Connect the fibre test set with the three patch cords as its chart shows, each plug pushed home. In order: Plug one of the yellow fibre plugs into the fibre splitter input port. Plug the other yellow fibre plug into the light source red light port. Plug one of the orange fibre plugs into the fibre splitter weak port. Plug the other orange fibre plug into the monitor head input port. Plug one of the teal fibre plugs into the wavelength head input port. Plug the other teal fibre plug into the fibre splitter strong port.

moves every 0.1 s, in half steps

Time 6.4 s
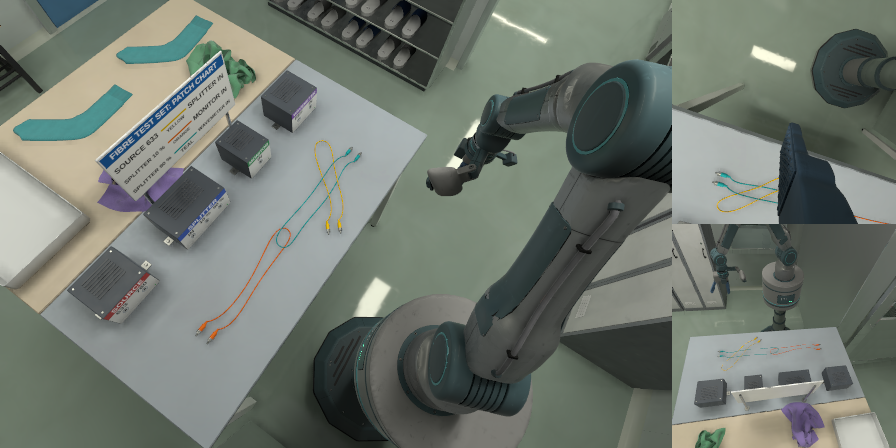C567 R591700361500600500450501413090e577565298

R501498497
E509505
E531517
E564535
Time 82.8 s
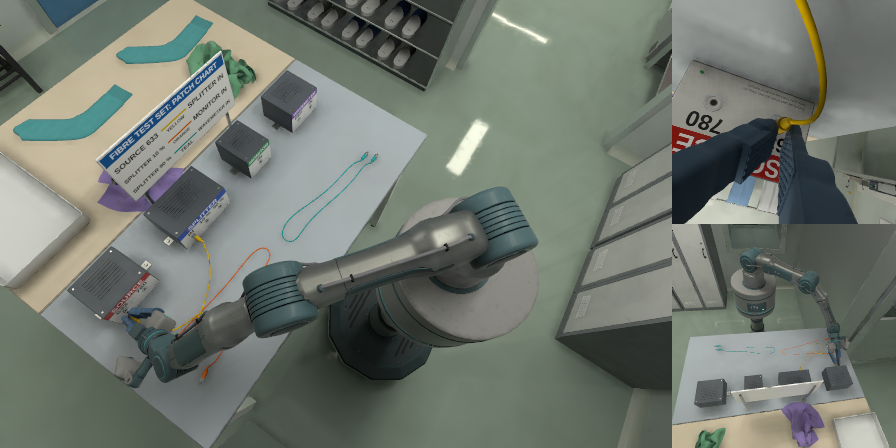C567 R378756280427554542451502413008e488652275

hold
hold
hold
hold
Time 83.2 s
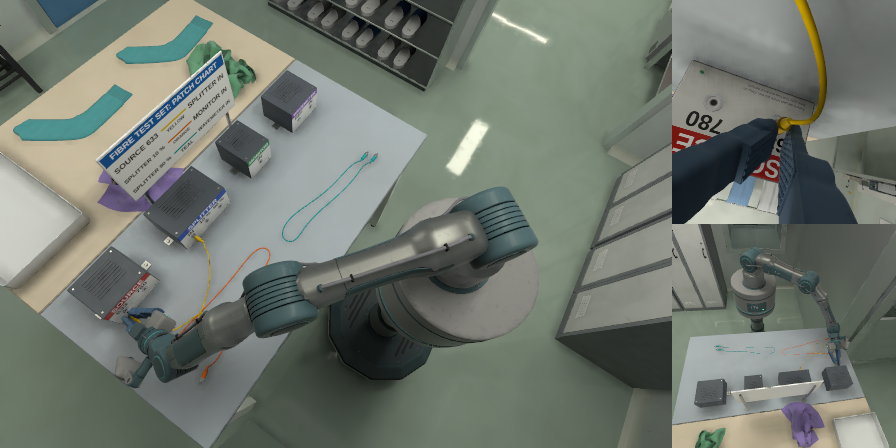C567 R378756280427554542451502413008e488652275

hold
hold
hold
hold
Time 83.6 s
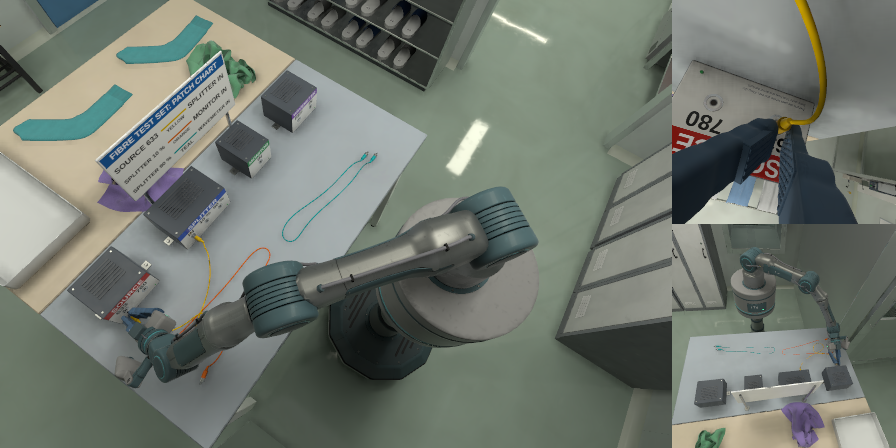C567 R378756280427554542451502413008e488652275

hold
hold
hold
hold
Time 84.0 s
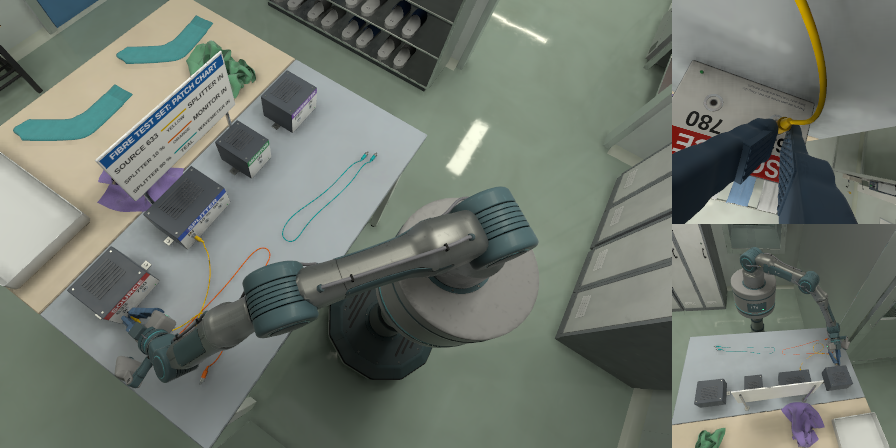C567 R378756280427554542451502413008e488652275

hold
hold
hold
hold
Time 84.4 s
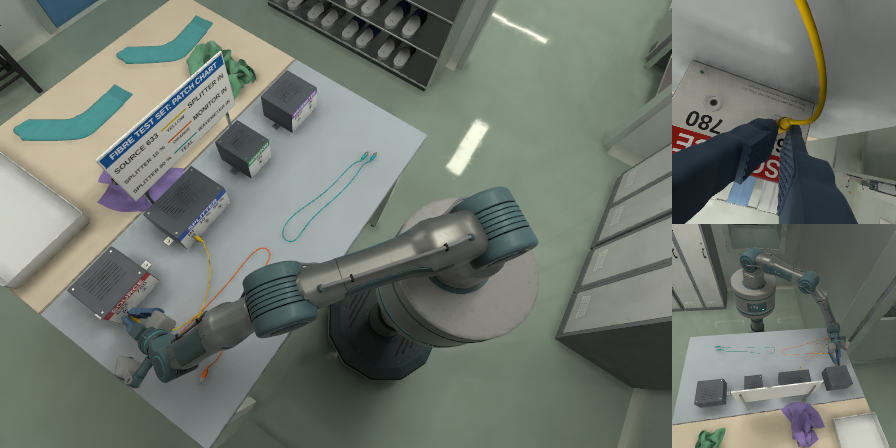C567 R378756280427554542451502413008e488652275

hold
hold
hold
hold
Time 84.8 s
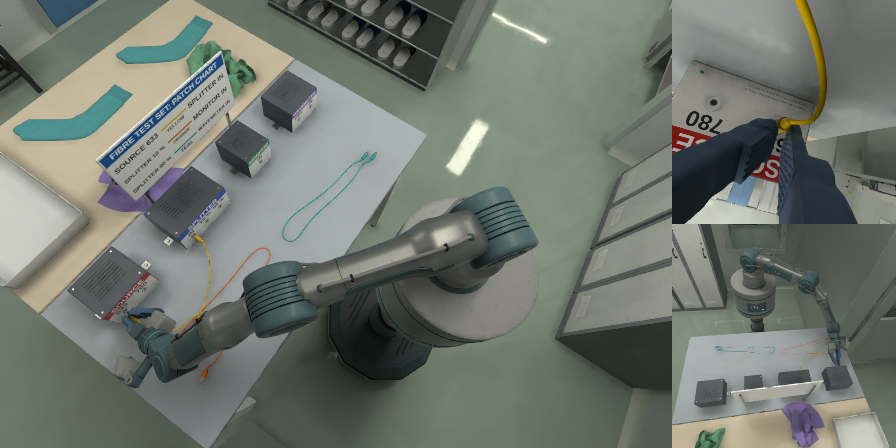C567 R378756280427554542451502413008e488652275

hold
R503494501
R503486501498496501500
R502478504497494499500
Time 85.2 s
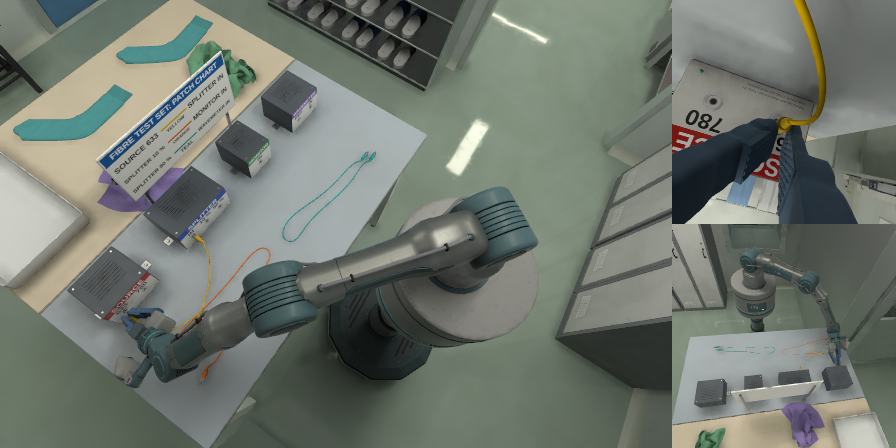C567 R378756280427554542451502413008e488651275

R502474504497492499500
R501474502496492502500
R503482501
hold
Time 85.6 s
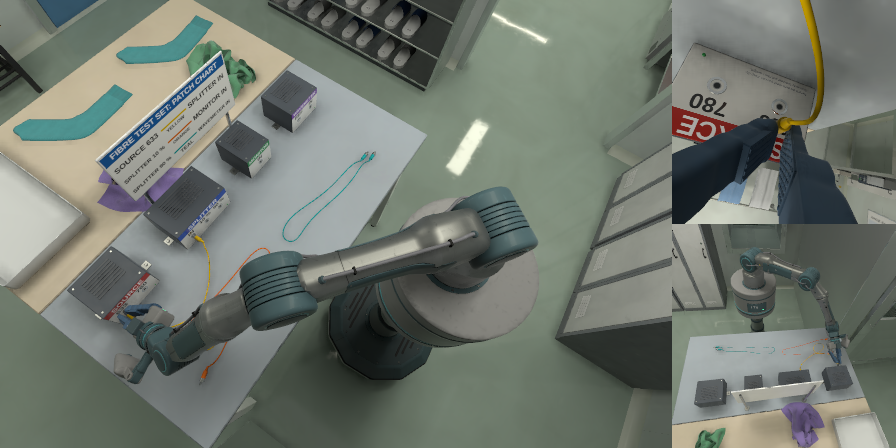C567 R378752281425555537456500410008e487645277

hold
hold
hold
hold
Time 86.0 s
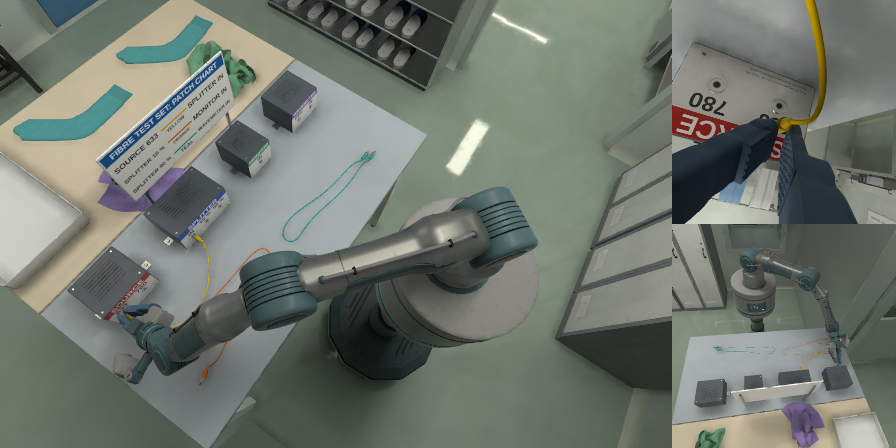C567 R378751281425555537456500410008e487645277

R504496500
R506496499
hold
hold
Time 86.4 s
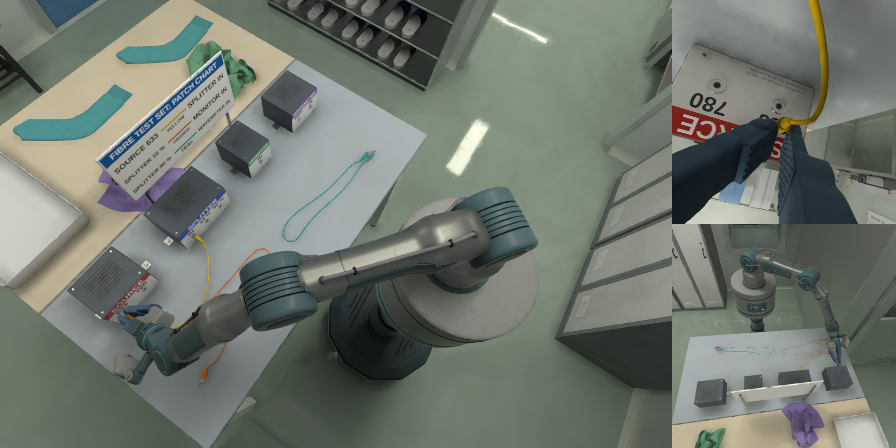C567 R378751280425555537456500410008e488645277

hold
hold
hold
hold
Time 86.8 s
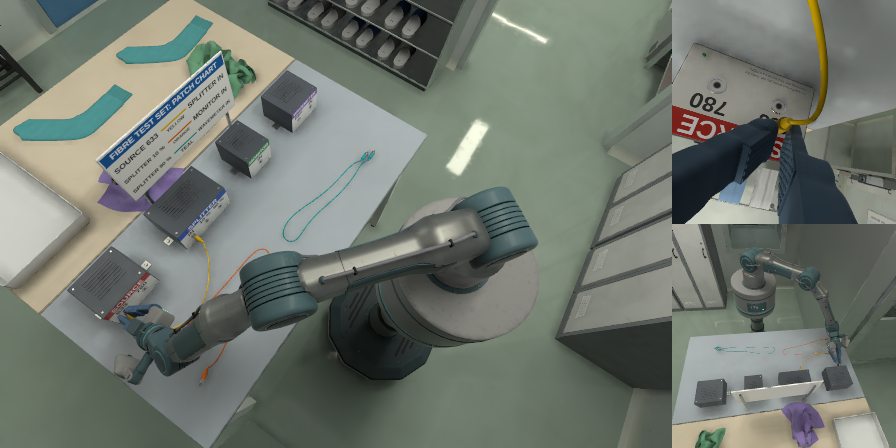C567 R378751280425555537456500410008e488645277

hold
hold
hold
hold
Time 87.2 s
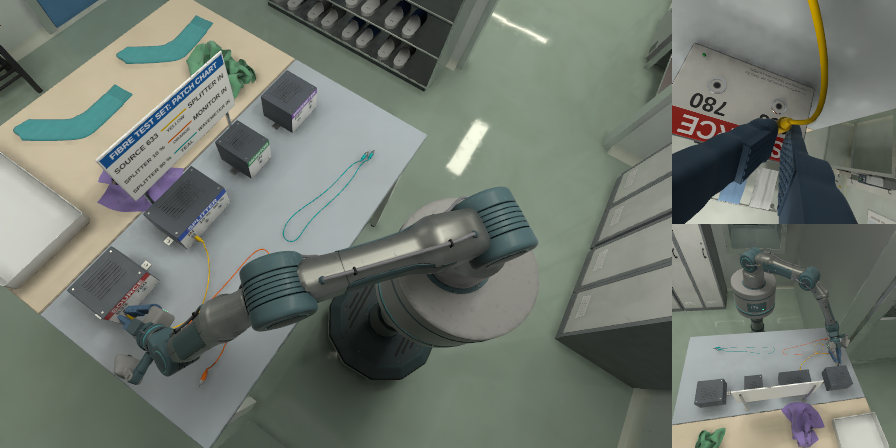C567 R378751280425555537456500410008e488645277

hold
hold
hold
hold
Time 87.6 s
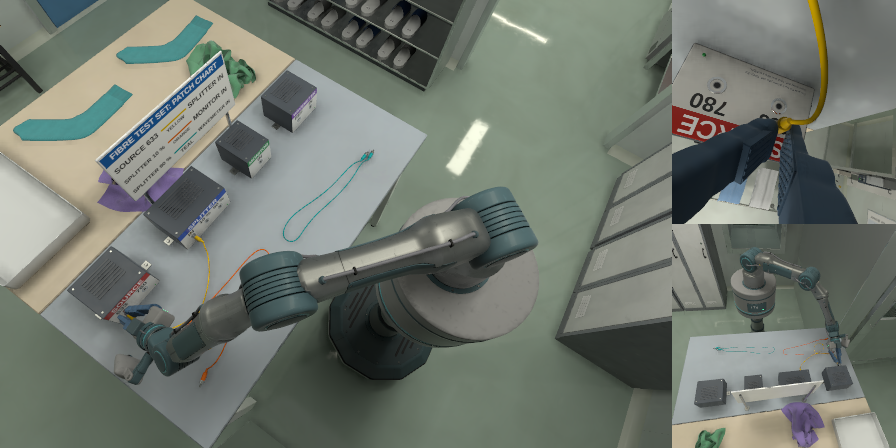C567 R378751280425555537456500410008e488645277

hold
hold
hold
R503498501
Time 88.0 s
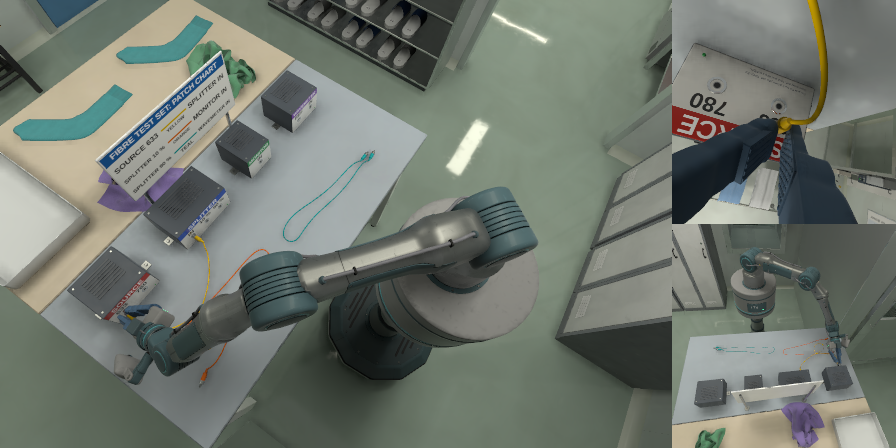C567 R378751280425555537456500410008e488645277

R503500501
R503504501
R501506502500498500500
R502508504
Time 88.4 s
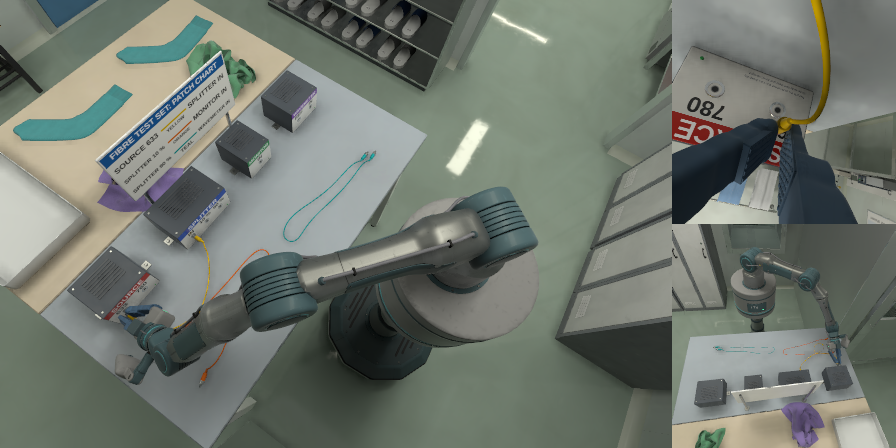C567 R378753280425555537456500410008e487646277

R502508504
R503508501
R503506501
R502506504
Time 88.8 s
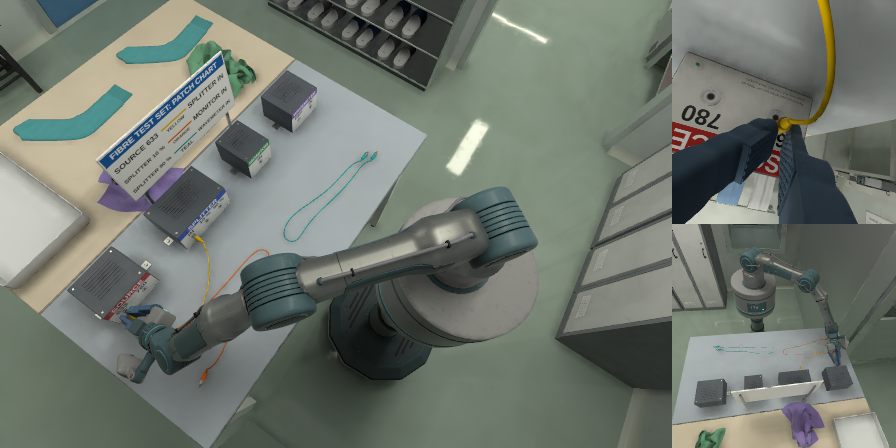C567 R378755281425555536457500410008e487649277

R502506504
R502508504
R499506503
R498506505
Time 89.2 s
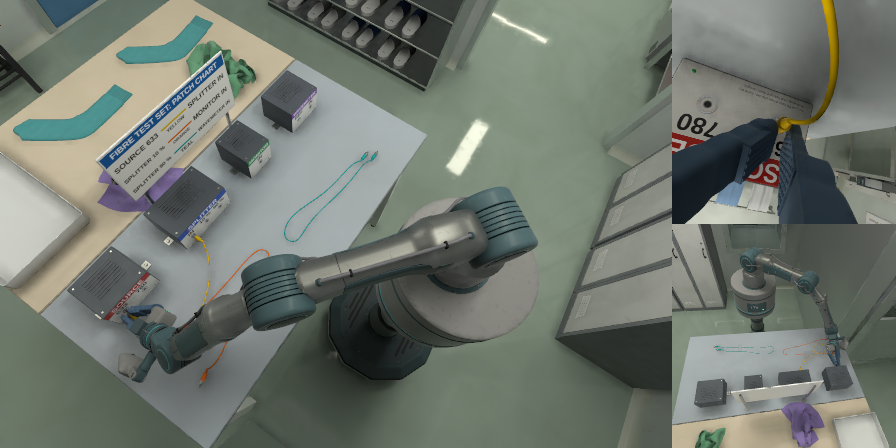C567 R377757281425555536457500410008e487651278

R496504506
R496502506
R496500506
R495498507500498500500
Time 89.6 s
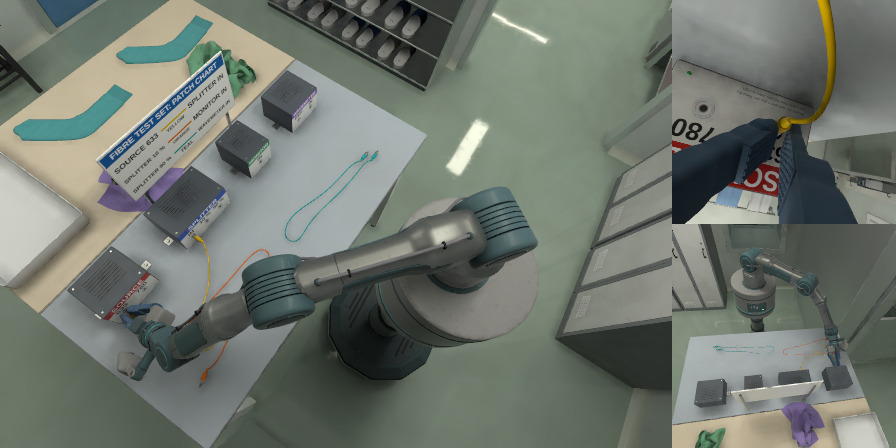C567 R376759282425555536457500410008e487653278

R493496508
R493496508500500500500
R498496505
hold
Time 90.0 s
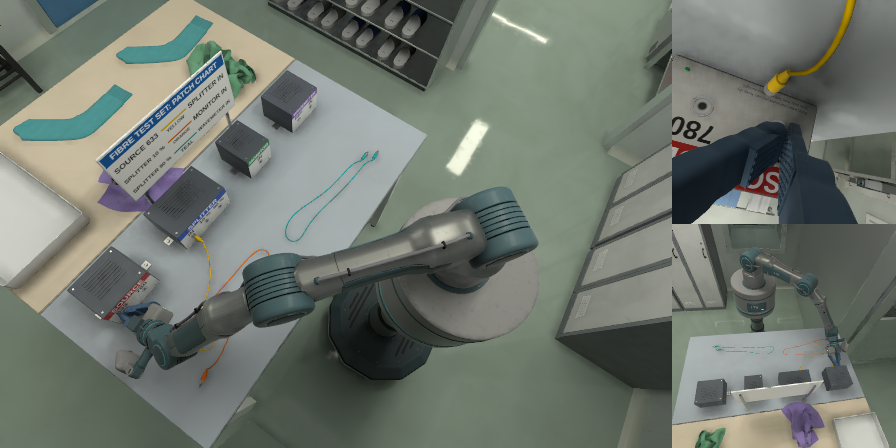C567 R374759283425555536457500410001e486654279

R503498501
hold
hold
hold
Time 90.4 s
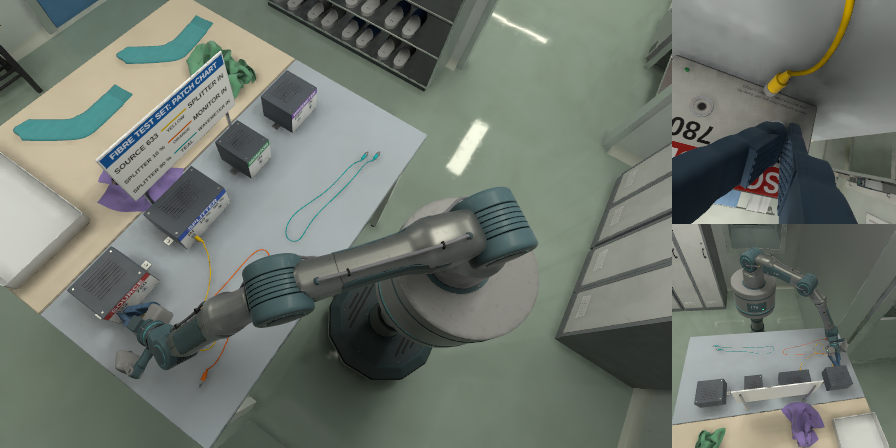C567 R374759283425555536457500410001e486654279

hold
hold
hold
hold
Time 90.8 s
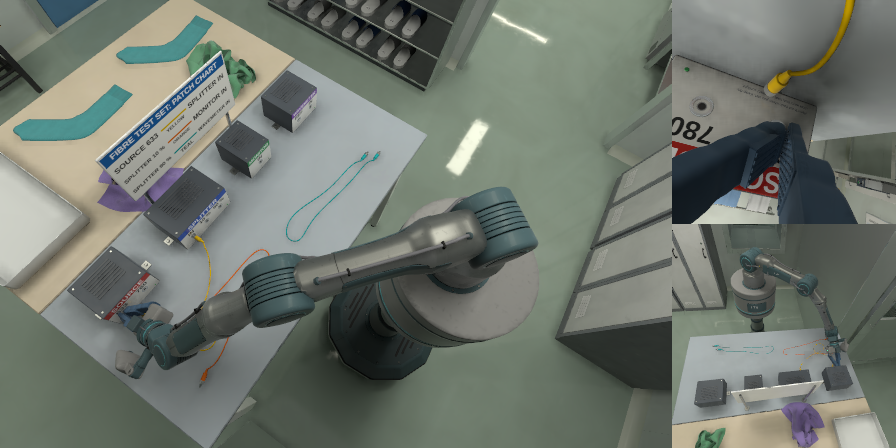C567 R374759283425555536457500410001e486654279

hold
hold
hold
hold
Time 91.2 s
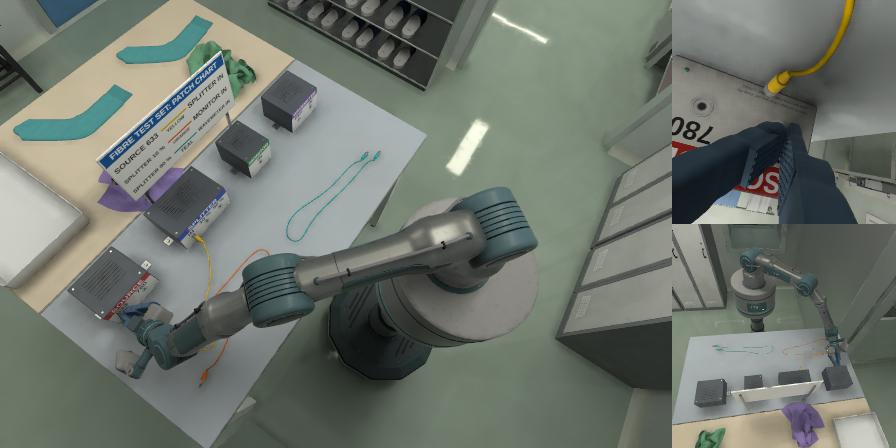C567 R374759283425555536457500410001e486654279

hold
hold
hold
hold
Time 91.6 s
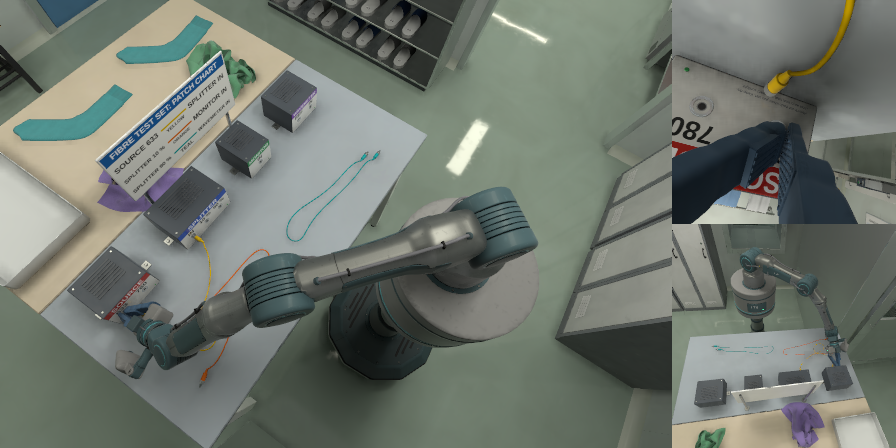C567 R374759283425555536457500410001e486654279

hold
hold
hold
hold
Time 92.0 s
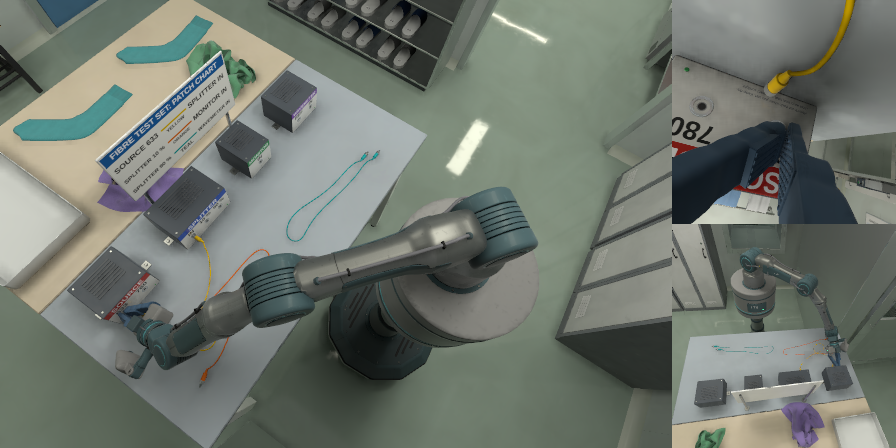C567 R374759283425555536457500410001e486654279

hold
hold
hold
hold
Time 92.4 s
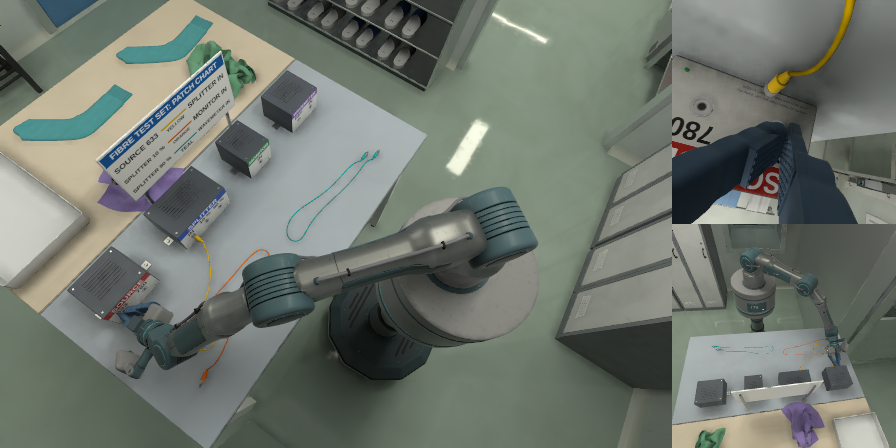C567 R374759283425555536457500410001e486654279

hold
hold
hold
hold
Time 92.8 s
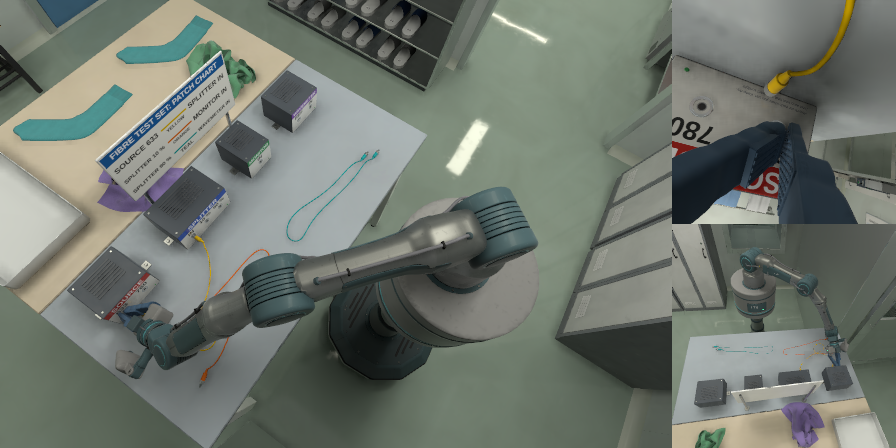C567 R374759283425555536457500410001e486654279

hold
hold
hold
hold
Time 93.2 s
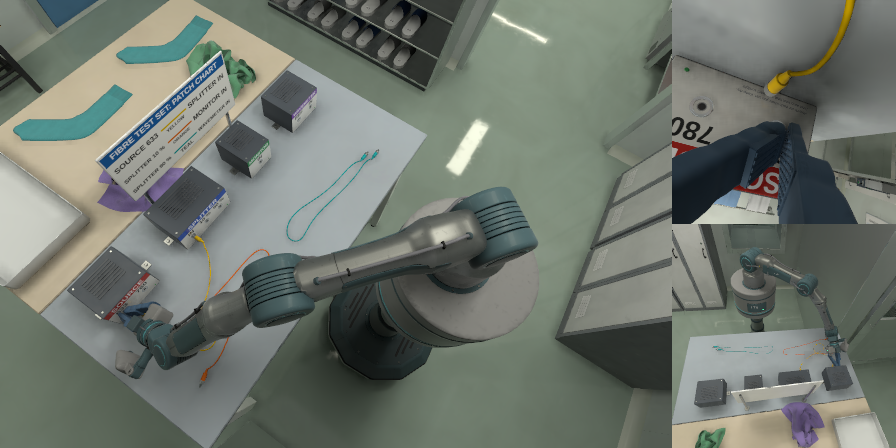C567 R374759283425555536457500410001e486654279

hold
hold
hold
hold
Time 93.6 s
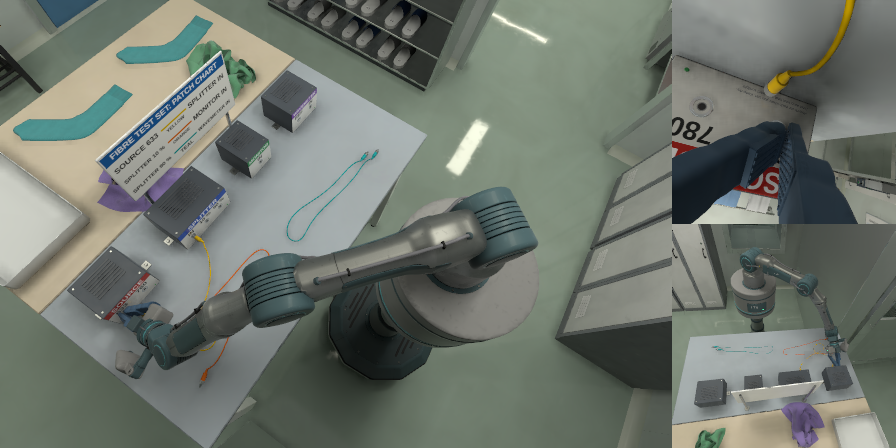C567 R374759283425555536457500410001e486654279

hold
hold
hold
hold
